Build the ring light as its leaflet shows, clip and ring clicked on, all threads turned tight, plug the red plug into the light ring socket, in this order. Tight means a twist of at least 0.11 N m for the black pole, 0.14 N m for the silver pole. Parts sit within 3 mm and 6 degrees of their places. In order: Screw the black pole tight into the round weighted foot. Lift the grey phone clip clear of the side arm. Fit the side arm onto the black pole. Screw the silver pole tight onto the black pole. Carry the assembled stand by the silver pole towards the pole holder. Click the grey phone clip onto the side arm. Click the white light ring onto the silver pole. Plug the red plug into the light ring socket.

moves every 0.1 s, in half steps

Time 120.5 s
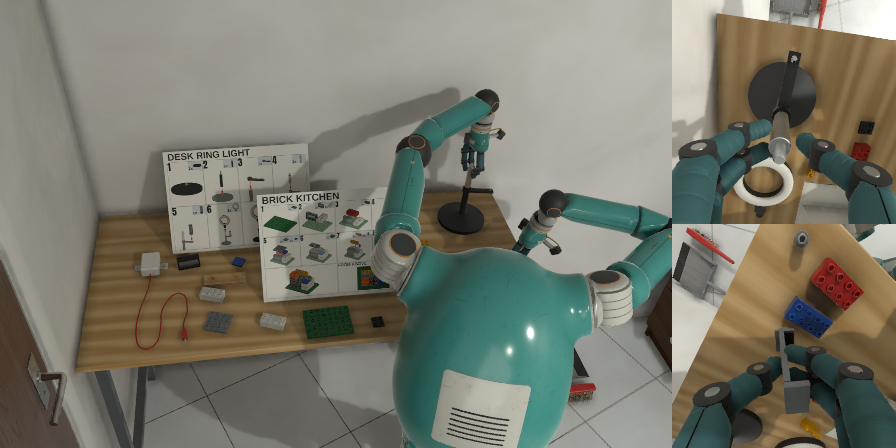C542 R638828582482598512431497428000t500492645i512508646m488508646e719776553 L611803655500600501534501406021t500519646i512481647m488482647e559754602

L503500501500392500500
L503502503500392500500
L501502504500392500500
L501500502501392502500e507492497
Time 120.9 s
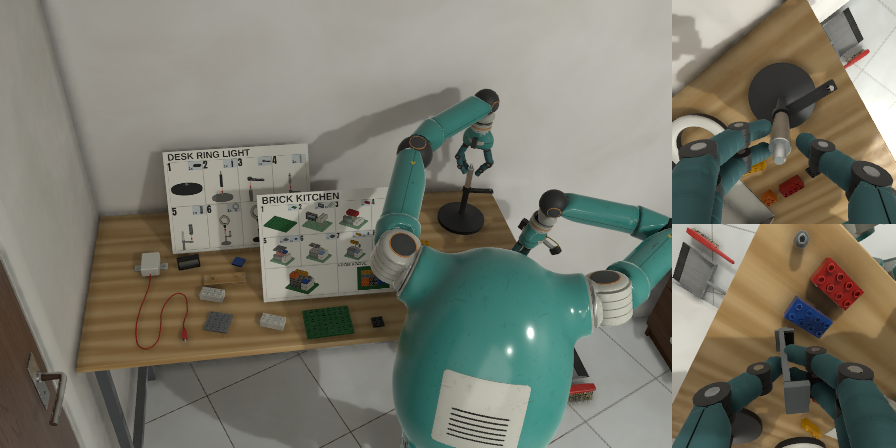C542 R638828582482598512431497428000t500492645i512508646m488508646e719776553 L612803655500600500592500461021t500519646i512481647m488482647e560755602

L501500502501390502500t500495500i500505500m500505500
L501498502500390500500i500506500
L499500503500398500500t500495500i500506500m500506500
L501500502500438500500t500495500i500506500m500506500
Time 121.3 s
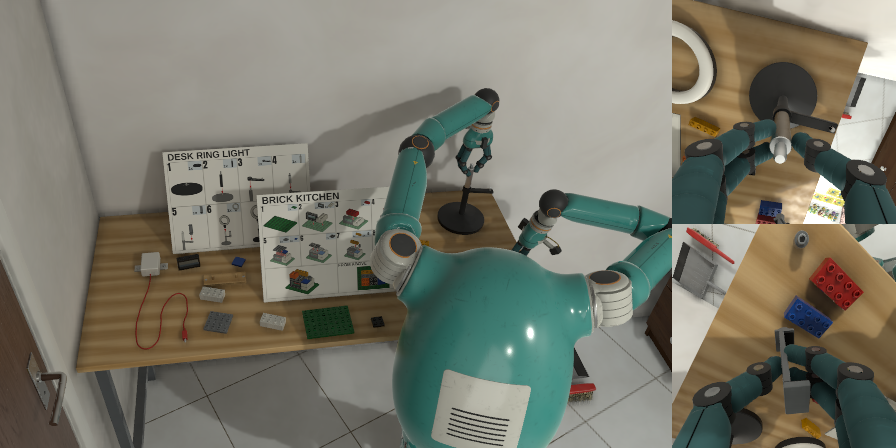C542 R638828582482598512431497428000t500492645i512508646m488508646e719776554 L612803656500600500592500540012t500515646i512486647m488485647e561754602

Rt500526484m500477487 L500500500500480500500t500499500i500503500m500501500
Lt500490496i500507497m500508497
L500500500500500500500t500481490i500514493m500516492
L502500499500508500500t500480489i500515492m500516492
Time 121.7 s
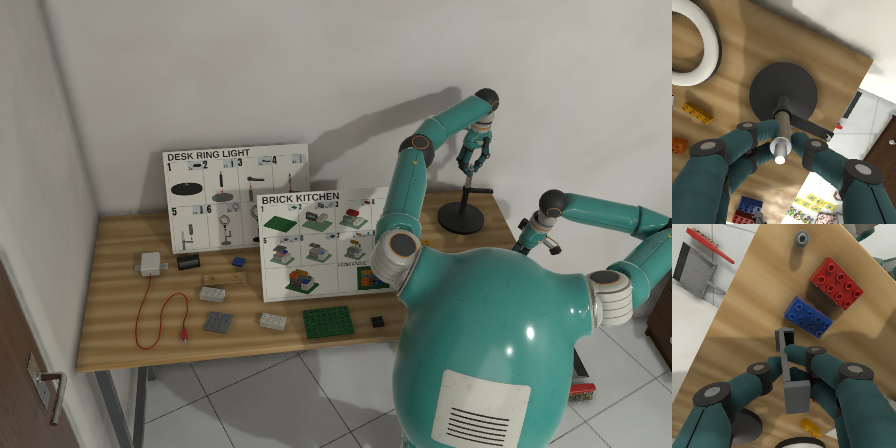C542 R638828582482598512431497428000t500492645i512508646m488508646e719776554 L611803656500600500588500548008t500513645i512488647m488487647e561754602

L502500499500546500500t500482491i500513494m500514493e499496496
L501500497500588500500i500514495m500515494
L500500496500606500500t500482492
L499500496499608498500t500481490i500516493m500517493
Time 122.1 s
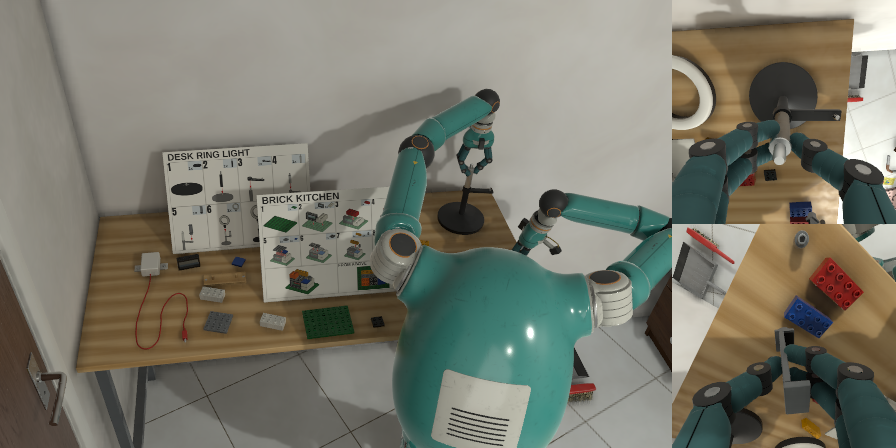C542 R638828582482598512431497428000t500492645i512508646m488508646e719776553 L612804655499600501600501495007t500512645i512488647m488487646e561754602

L499500498499608498500t500478489i500518492m500519492e494500502
L499500498500610500500t500476487i500519491m500520491
L499500496500610500500i500519491
L497500499499610498500m500521491
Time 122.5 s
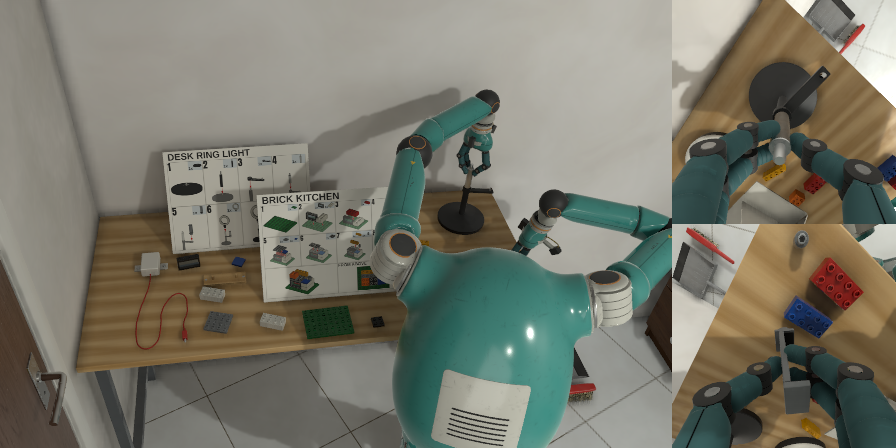C542 R638828582482598512431497428000t500492645i512508646m488508646e719776554 L612804655500600501564501423007t500512645i512488646m488488646e559755602

L496500500497610499500t500476487e496502500
L497500499498608501500
L498500501500608500500
L496500501499610498500
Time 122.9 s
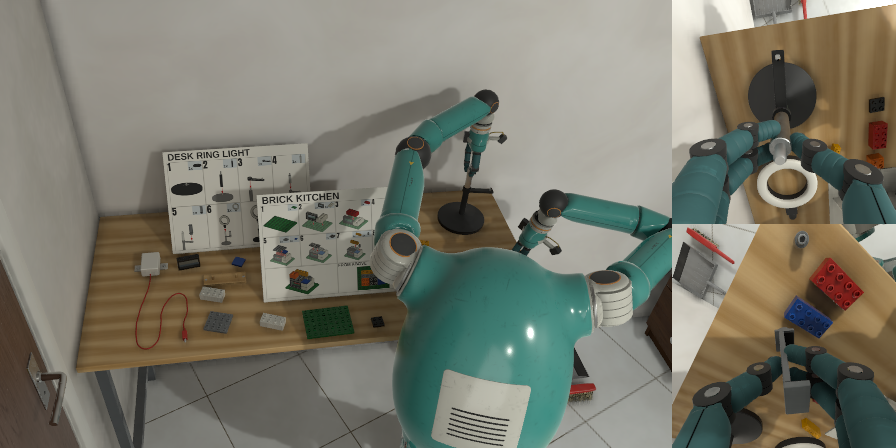C542 R638828582482598512431497428000t500492645i512508646m488508646e719776553 L611804655500600501486500401007t500512645i512489646m488488647e559756603

L496500501499610498500e496500501
L498500501500608500500
L499500503500610500500
L499500503498610501500
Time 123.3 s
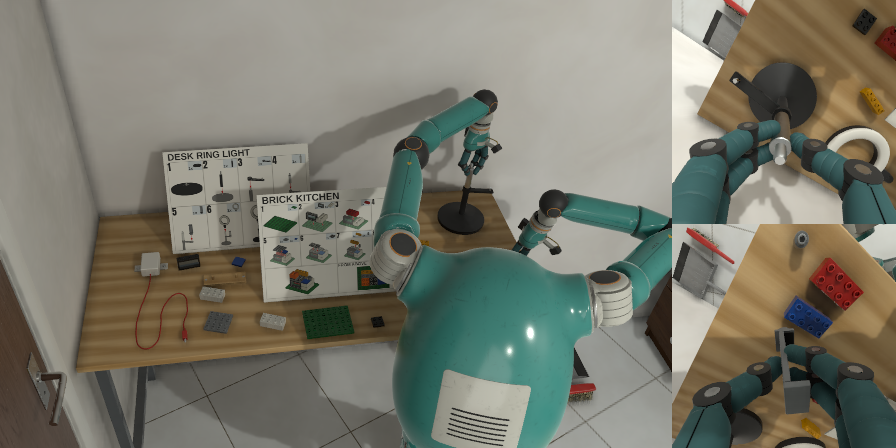C542 R638828582482598512431497428000t500492645i512508646m488508646e719776553 L610804655500600501417500444007t500512645i512489646m488488647e558756603

L499500503500610500500e502498499
L500500504500610500500
R500500500 L500500504500610500500
L501500504500610500500
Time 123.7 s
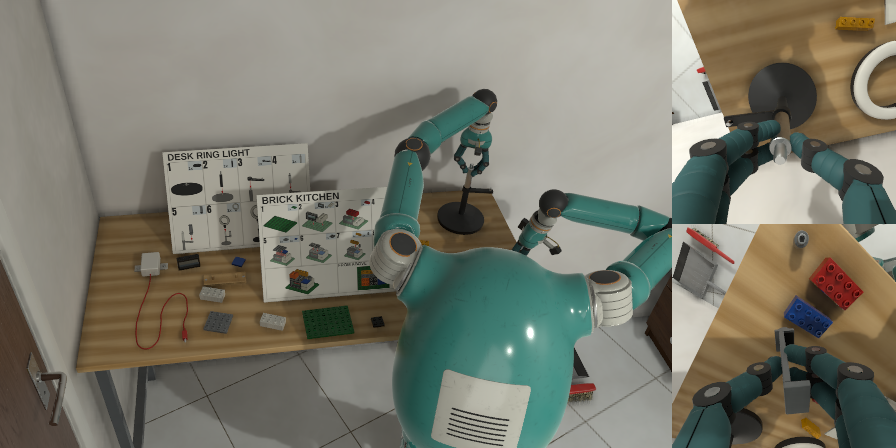C542 R638828582482598512431497428000t500492645i512508646m488508646e719776553 L610804656500600501403500523007t500512645i512489646m488488647e559757603

L503500503500608500500
L503500501500608500500e507498502
L503500501498610501500
L504500500500610500500
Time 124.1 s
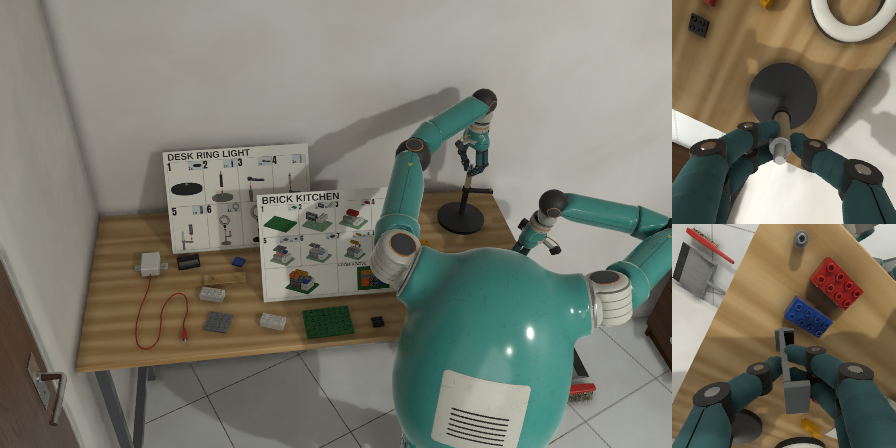C542 R638828582482598512431497428000t500492645i512508646m488508646e719776554 L610804656500600500451500587007t500512645i512489646m488488647e560757603

L504500500500610500500
L504500500500610500500t500481491i500515494m500516493e506498498
L504500500500610500500t500493497i500505498m500506498
L504498499500602500500t500501500i500499500m500499500
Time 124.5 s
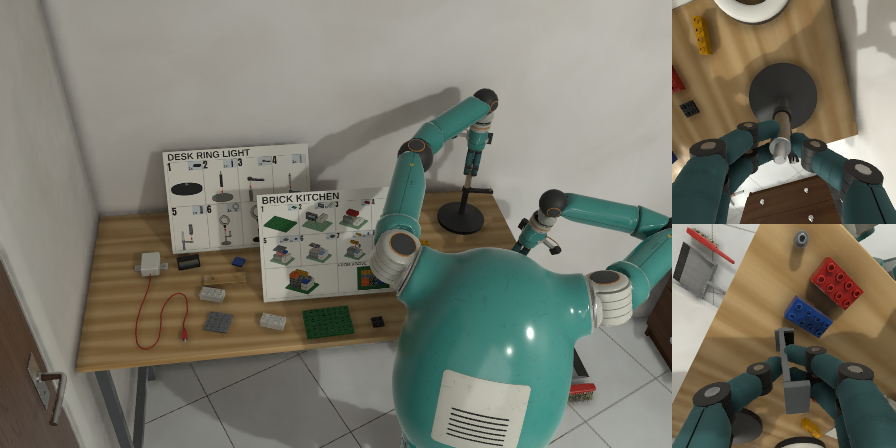C542 R638827582482598512431497428000t500492645i512508646m488508646e719776554 L611804656500600500532500595007t500513645i512488647m488488647e561758603

L504498499500564500500t500502500i500498500m500498500
Lt500503500i500497500m500497500
Lt500504500i500497500m500496500
L500500500t500505500i500496500m500495500
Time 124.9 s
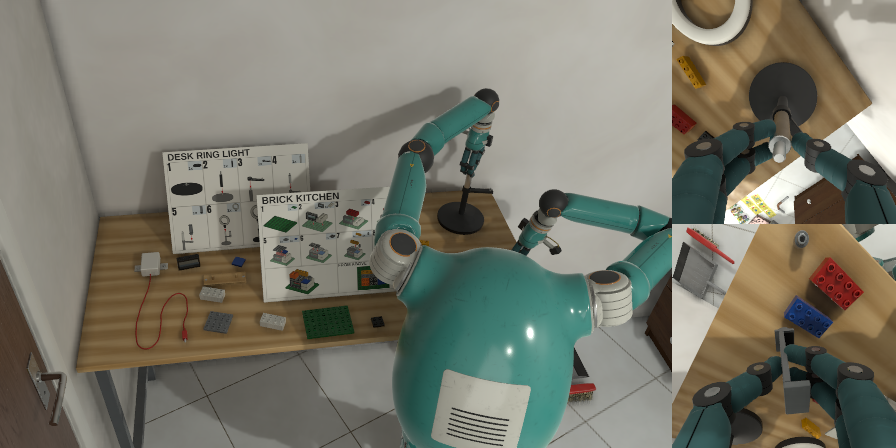C542 R638828582482598512431497428000t500492645i512508646m488508646e719776554 L612804656500600500557500582014t500516645i512484647m488485647e561758603

Lt500503500i500496499
L498500501500472500500m500498500
L496500501500428500500i500499500e497494499
L496500501500400500500
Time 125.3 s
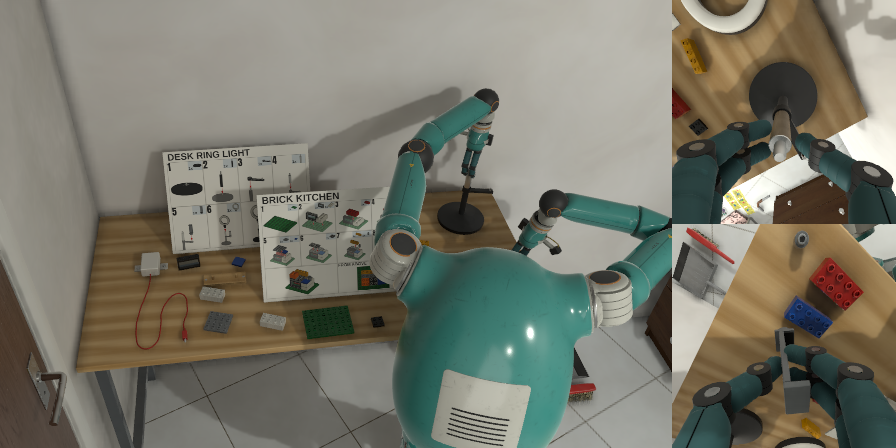C542 R638828582482598512431497428000t500492645i512508646m488508646e719776553 L611804656500600500544500590021t500519645i512481646m488481647e561758603

L498500501500392500500
L497502499500390500500i500501500
L497500499501390502500e496494500
L497500499501392502500
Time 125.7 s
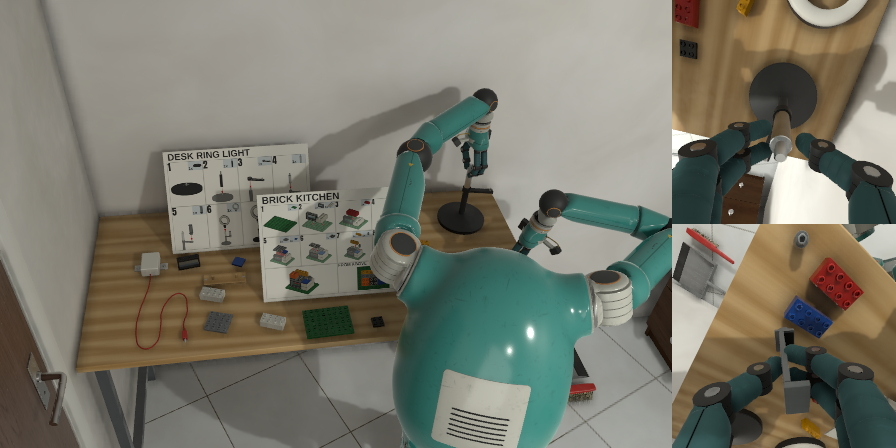C542 R638828582482598512431497428000t500492645i512508646m488508646e719776553 L611804656500600500454499589021t500519645i512481647m488481647e560757603

L499498496500392500500
L497500497500392500500
L497502499500392500500e494496500
L499500498500392500500
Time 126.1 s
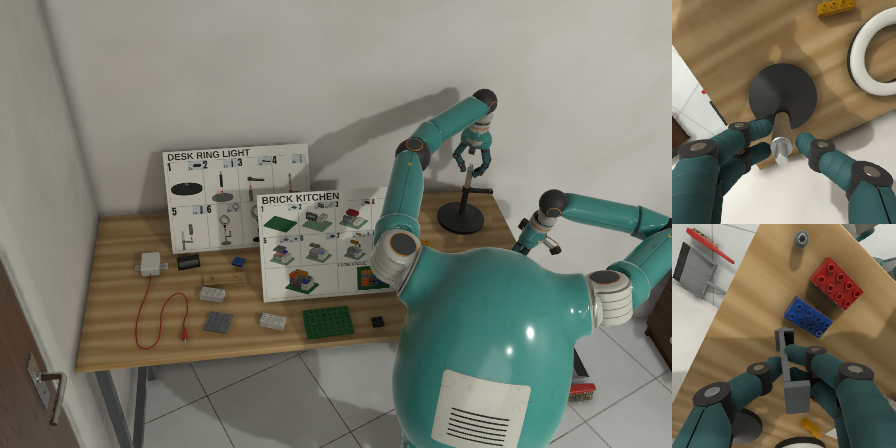C542 R638828582482598512431497428000t500492645i512508646m488508646e719776554 L610804656500600500404500527021t500519645i512481647m488481647e559757603

L500498496500392500500
L501500497500390500500
L499502498501390502500e499494498
L501500497501392502500
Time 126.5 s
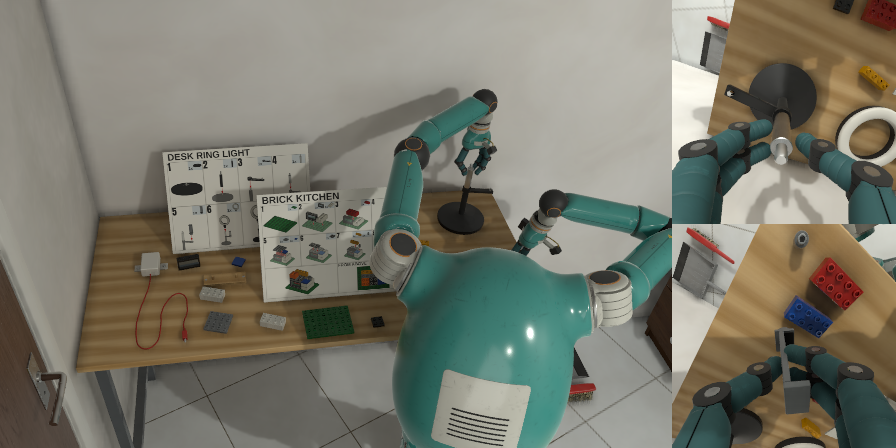C542 R638828582482598512431497428000t500492645i512508646m488508646e719776553 L610804655500600500415500447021t500519645i512481647m488481647e559756603

L504498499500392500500
L504502499500392500500
L502500499500392500500e499494498
L502500499500392500500
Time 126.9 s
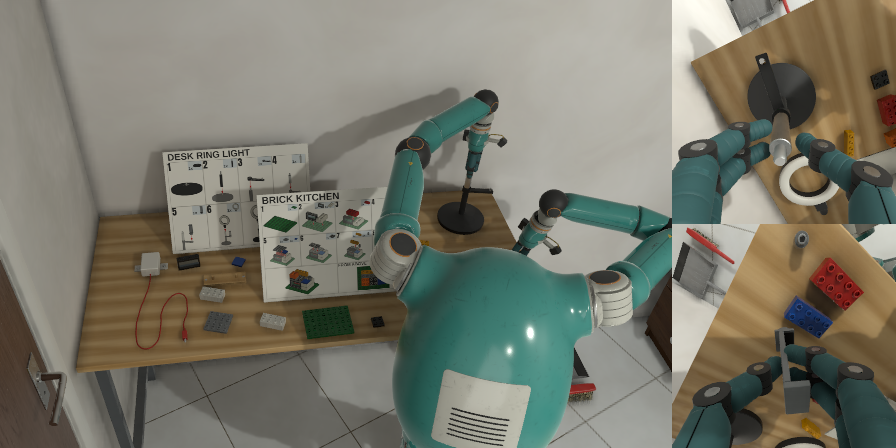C542 R638828582482598512431497428000t500492645i512508646m488508646e719776553 L611804655500600500481500402021t500519645i512481647m488481647e559755603

L503498501503390501500
L504500500501390502500
L503500501500392500500e506490498
L501500502500392500500
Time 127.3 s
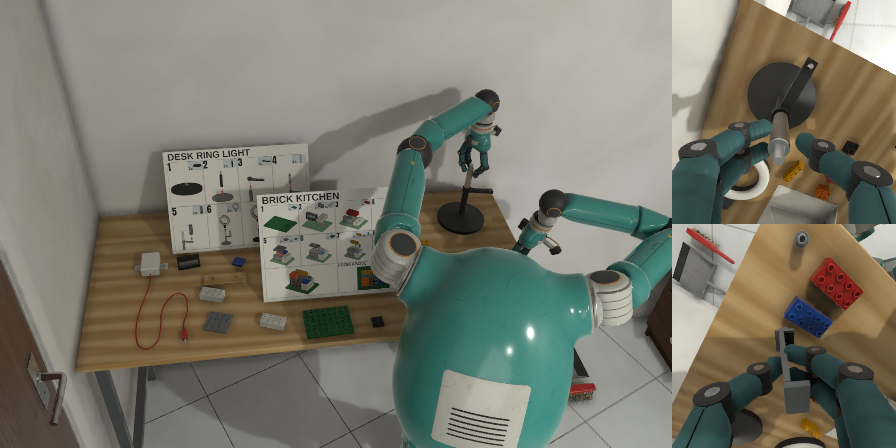C542 R638828582482598512431497428000t500492645i512508646m488508646e719776553 L612804655500600500559500420021t500519645i512481647m488481647e560754602

L501500502502392499500
L501502502501392502500
L501500502501392502500i500501500m500502500
L501500502500390500500t500495500i500505500m500506500
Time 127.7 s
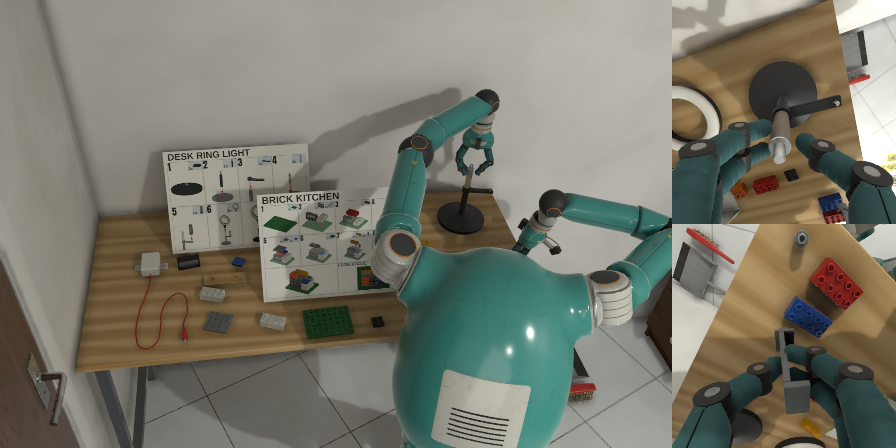C542 R638828582482598512431497428000t500492645i512508646m488508646e719776553 L612804655500600500599500489020t500519645i512482647m488481647e561754602

L499500503500392500500e504492499
L499500503500420500500i500505500m500506500
L503498501500464500500t500495500i500505500m500506500
L502500499500492500500t500499500i500501500m500502499
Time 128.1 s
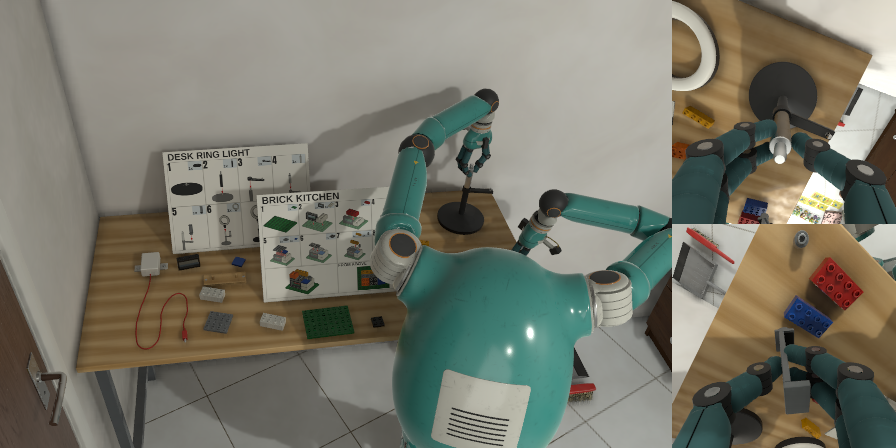C542 R638828582482598512431497428000t500492645i512508646m488508646e719776554 L612804656500600500589500545011t500515646i512486647m488486648e561753602

Lt500490496i500508497m500509496
Lt500481490i500516493m500516492
L502500499500530500500t500475486i500521490m500521490
L501500497500574500500t500477487
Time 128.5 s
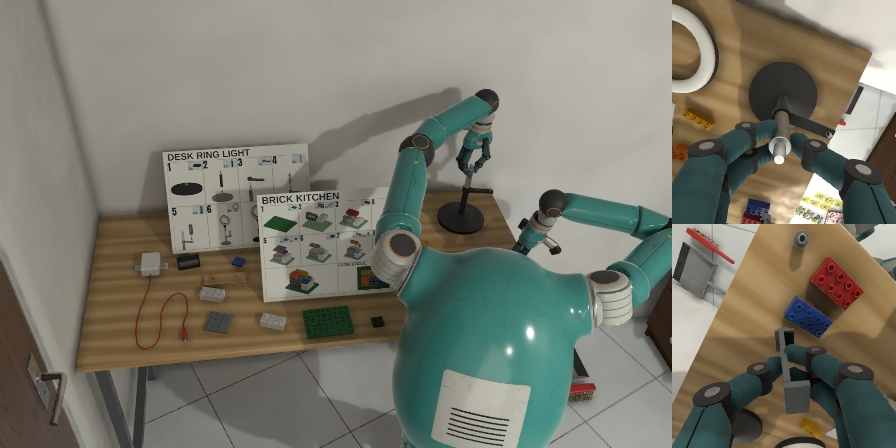C542 R638828582482598512431497428000t500492645i512508646m488508646e719776554 L612804656500600500593500536007t500512644i512487647m488488646e561754602

L501500497500600500500t500477487i500521490m500520491
L499500498499606498500
L499500498499608498500e494500500
L499500498500610500500
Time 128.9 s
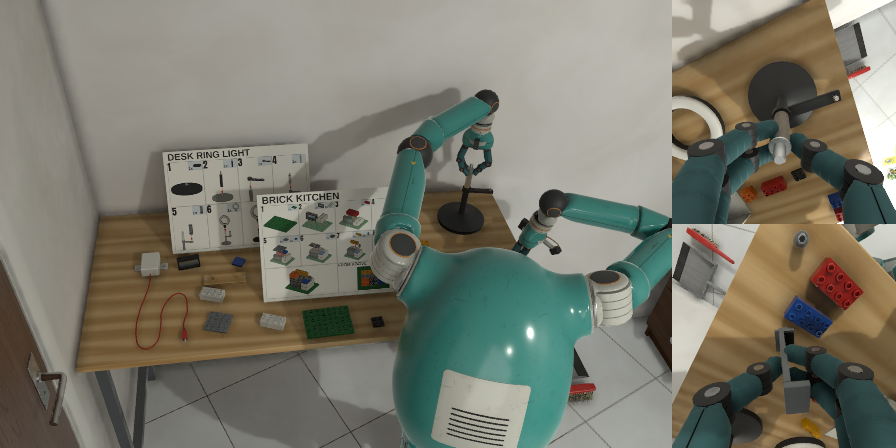C542 R638827582482598512431497428000t500492645i512508646m488508646e719776553 L612804655500600500592500460007t500512644i512487646m488489646e560754602

L499500498500610500500
L499500498499608498500
L497500499499608498500e493500503
L498500501499608498500
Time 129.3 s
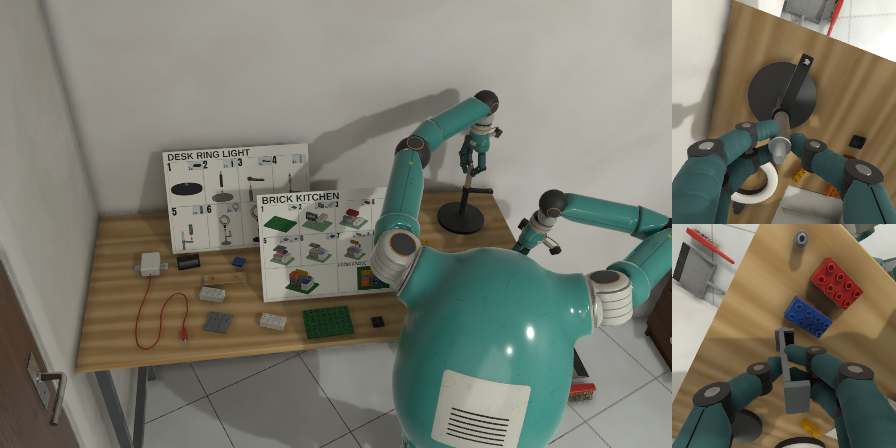C542 R638828582482598512431497428000t500492645i512508646m488508646e719776553 L611804655500600501532501405007t500512644i512487646m488489646e559755603

L500500500500610500500
L498500501500610500500
L498500501498608501500e502502499
L498500501498608501500
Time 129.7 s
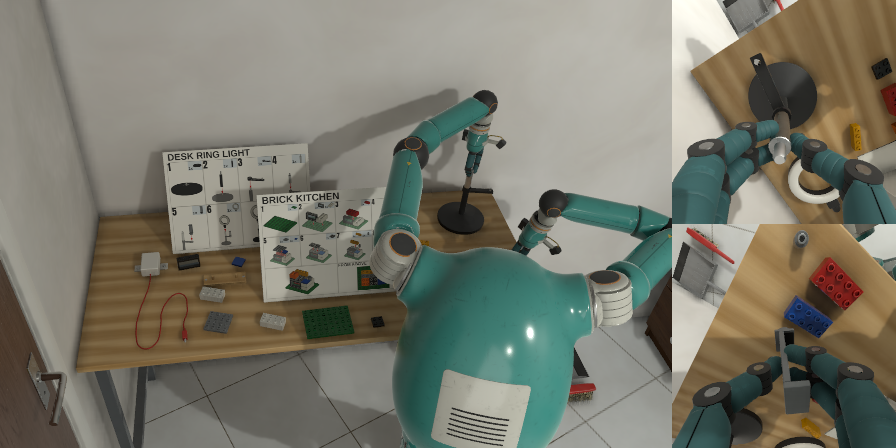C542 R638828582482598512431497428000t500492645i512508646m488508646e719776553 L610804655500600501452501412007t500512644i512487646m488489646e558756603

L501500502500610500500
L501500502499610498500e503498501
L501500502498608501500
L501500502500608500500
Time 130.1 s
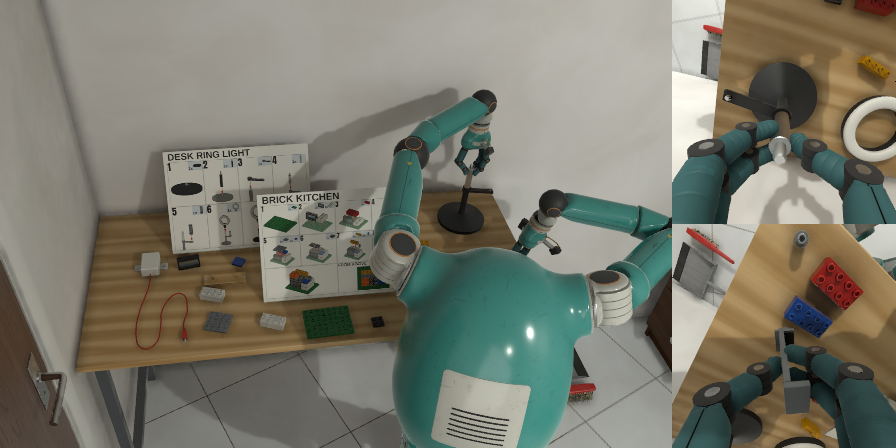C542 R638828582482598512431497428000t500492645i512508646m488508646e719776553 L610804656500600501403500476007t500512644i512487646m488489646e559756603

L501500502500608500500
L501500502500608500500
L503500501498610501500e510500498
L503500501498610501500
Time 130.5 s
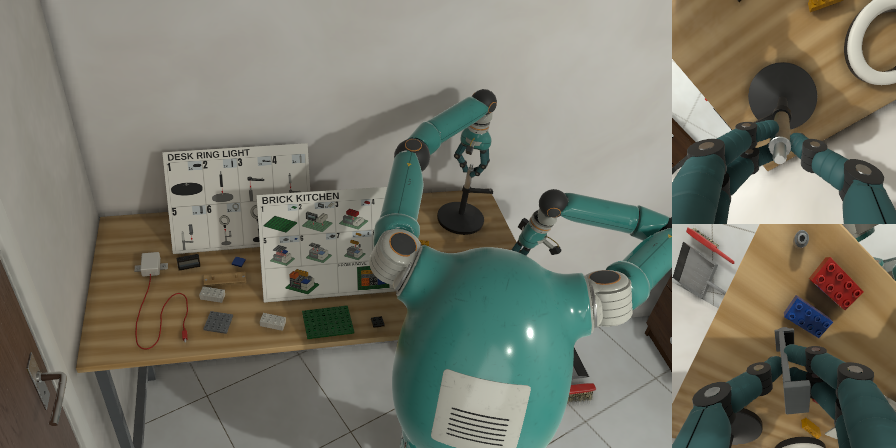C542 R638828582482598512431497428000t500492645i512508646m488508646e719776554 L610804656500600500416500555006t500512644i512487646m488489646e559757603

L503500501500608500500
L503500501500608500500
L504500500500608500500e505496496
L504500499500608500500t500478488i500520491m500518492
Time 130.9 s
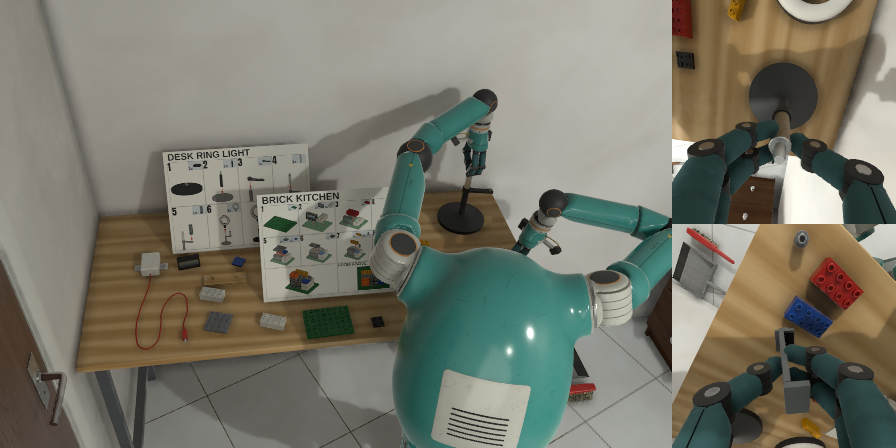C542 R638827582482598512431497428000t500492645i512508646m488508646e719776553 L611804656500600500483500599006t500512644i512487646m488489646e561758603

L504500499500610500500t500489495i500510496m500509497
L504498499500610500500t500501500i500500501m500500501
L502498499500580500500t500502500i500498500m500498500
L500498500500536500500t500502500i500497500m500497500
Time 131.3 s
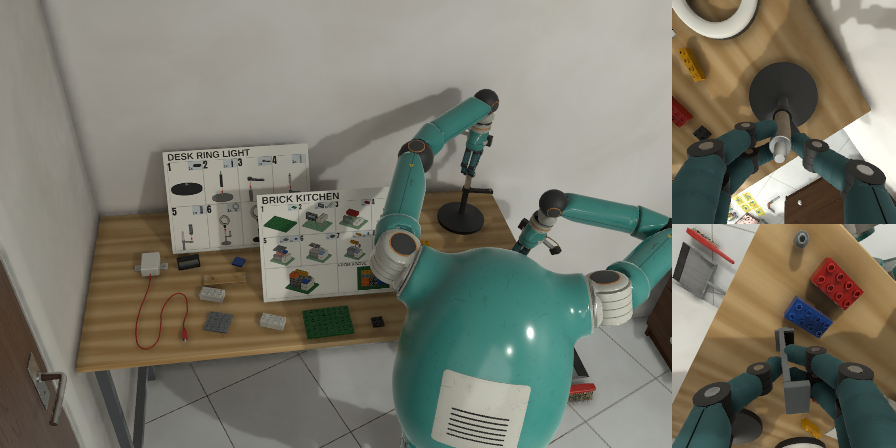C542 R638828582482598512431497428000t500492645i512508646m488508646e719776553 L611804656500600500555500584010t500514645i512485647m488488647e561758603

Lt500503500i500497499m500496499
hold
Li500498500m500497500
Li500499500m500499500
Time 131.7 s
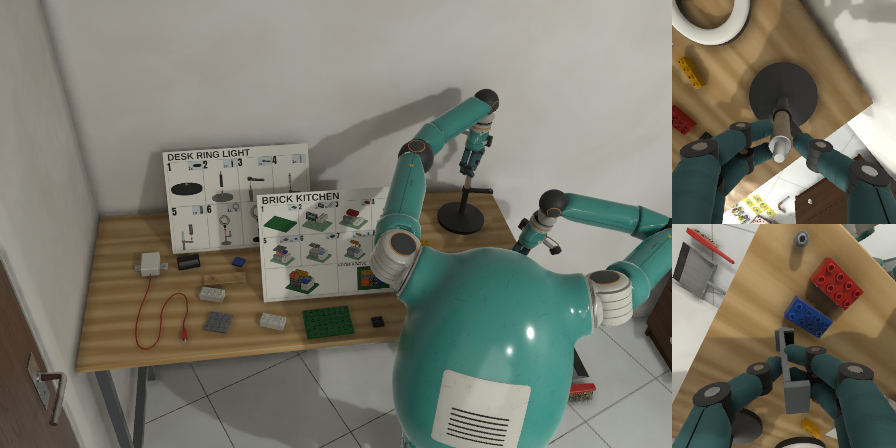C542 R638828582482598512431497428000t500492645i512508646m488508646e719776553 L611804656500600500558500582016t500517645i512482646m488484646e561758603

L500500500500490500500t500501500m500498500
L500500500500450500500t500502500m500498500
L498500501500410500500e495494498
L496500501500394500500
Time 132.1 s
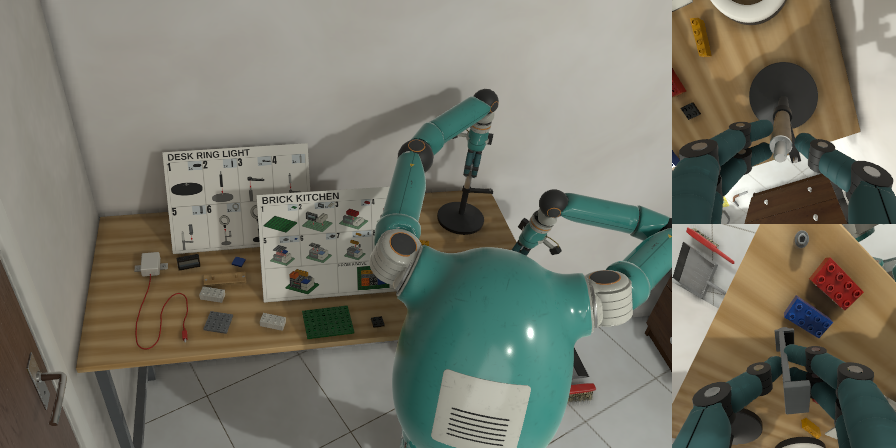C542 R638828582482598512431497428000t500492645i512508646m488508646e719776553 L611804656500600500515500599019t500519645i512482646m488482646e561758603

L496500501500392500500
L497502499500392500500m500499500
L497500499501392502500e496494500
L499500498501390502500i500499500
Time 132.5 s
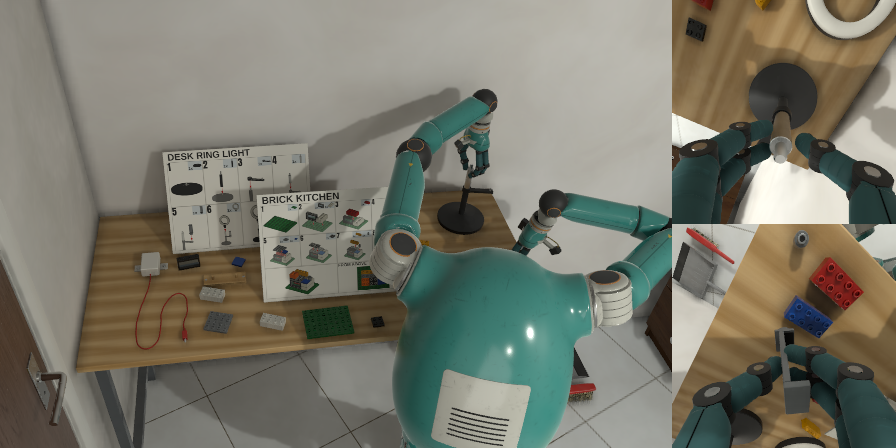C542 R638828582482598512431497428000t500492645i512508646m488508646e719776554 L611804656500600501438499578020t500519645i512482646m488482646e560757603

L499498498500390500500
L499500496500392500500
L497500497500392500500e494494500
L499500498500392500500
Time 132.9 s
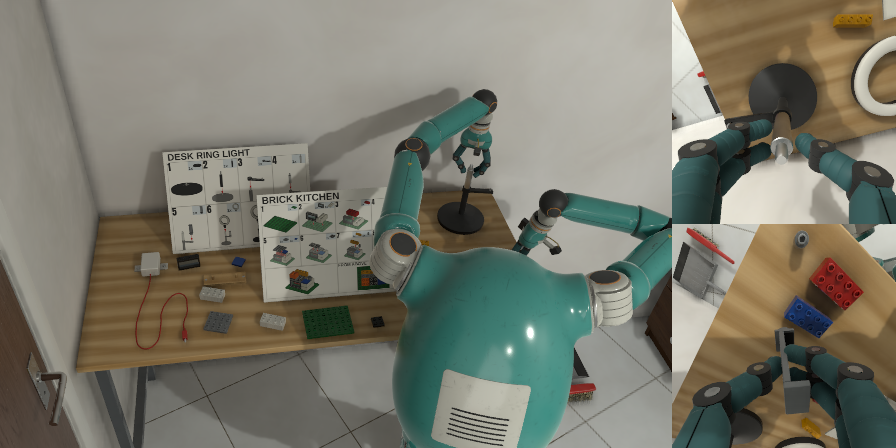C542 R638827582482598512431497428000t500492645i512508646m488508646e719776553 L610804656500600500400500507020t500519645i512481647m488481646e559757603

L501498497500392500500
L501504497501392502500
L501500497501390502500e497494499
L501500497500390500500
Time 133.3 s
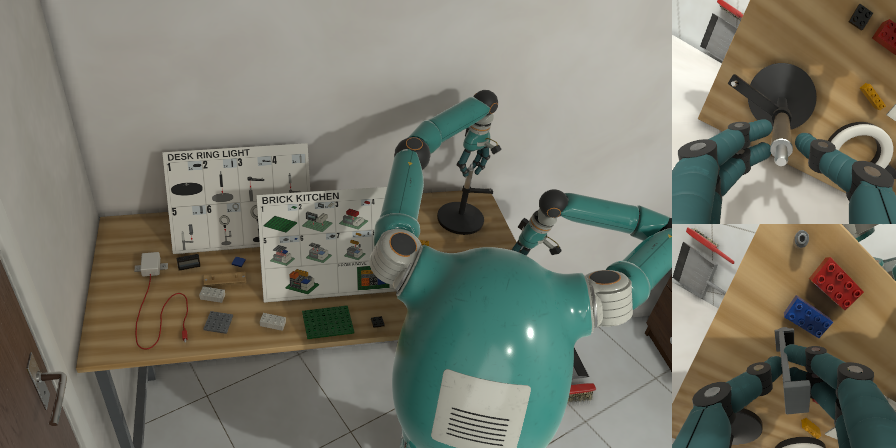C542 R638828582482598512431496428000t500492645i512508646m488508646e719776553 L611804655499600500427500431020t500519645i512481647m488481646e559756603

L502498499500392500500
L504498499500392500500
Rt500527484i500476486m500478488 L504500499500390500500e501492497
L502502499500390500500
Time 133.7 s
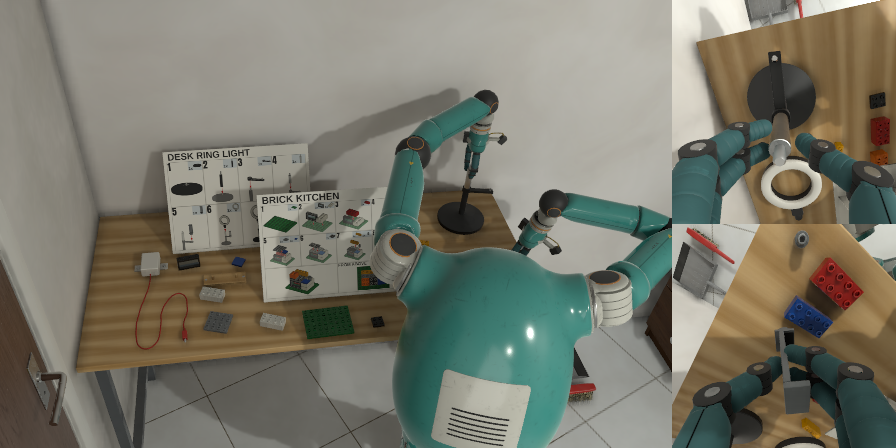C542 R638827582482598512431497428000t500492645i512508646m488508646e719776554 L611804655500600500502500400020t500519645i512481647m488481646e559756603

L503500501503392501500
L503502501501392502500
L503500501500392500500
L501498502500392500500e503492497
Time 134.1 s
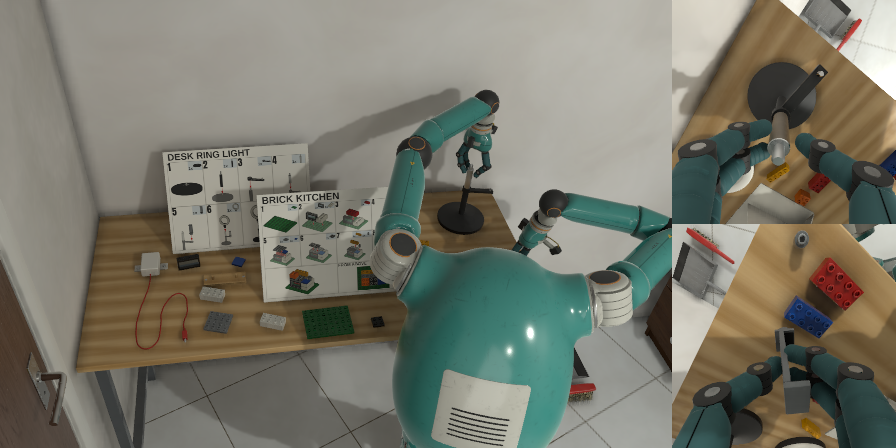C542 R638828582482598512431497428000t500492645i512508646m488508646e719776554 L612804655500600500574500433020t500519645i512481647m488481646e560755603

L501500502500390500500
L501500502501390502500
L501504502501392502500t500496500i500505500m500504500
L501500504503392501500e504492499
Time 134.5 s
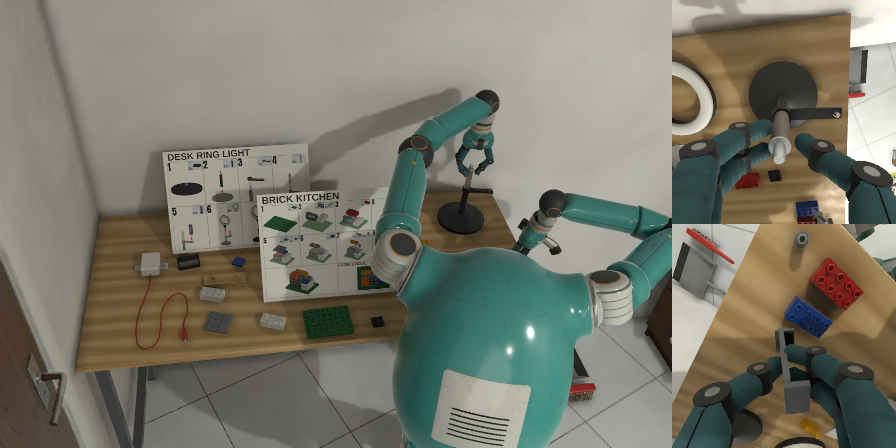C542 R638828582482598512431497428000t500492645i512508646m488508646e719776553 L612804656500600500600500510017t500517645i512483647m488483646e561755602

L501498502500402500500i500505500m500504500
L498498501500442500500t500496501i500500499m500504500
L500500500500482500500i500499500m500505500
Lt500496500m500505500
